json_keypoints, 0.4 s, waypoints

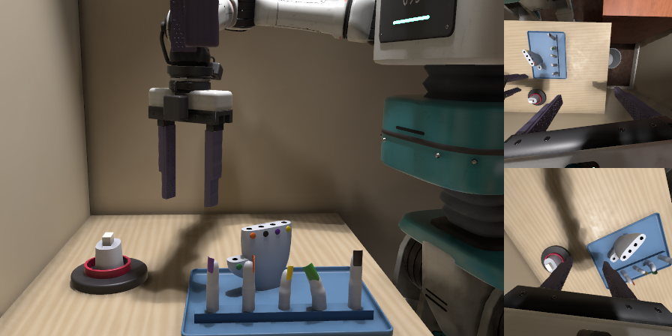R 461 -99 150, 2 0 -100, -73 69 -2, 73. L 490 236 377, 0 0 -100, 0 100 0, 128. Base. Camera 538 687 351, -22 -96 -20, -98 22 1
{"right": {"points": [458.4, -98.4, 270.1, 494.8, -130.9, 150.9, 426.9, -66.9, 149.2]}, "left": {"points": [489.8, 236.1, 496.9, 489.6, 310.0, 376.8, 489.9, 162.0, 377.0]}, "base": [0.0, 0.0, 0.000]}

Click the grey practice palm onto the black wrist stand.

{"right": {"points": [392.5, -74.5, 262.4, 415.5, -111.4, 142.6, 372.4, -37.0, 142.2]}, "left": {"points": [489.5, 236.4, 497.2, 489.4, 310.3, 377.2, 489.7, 162.3, 377.3]}, "base": [-0.5, 0.0, 0.000]}
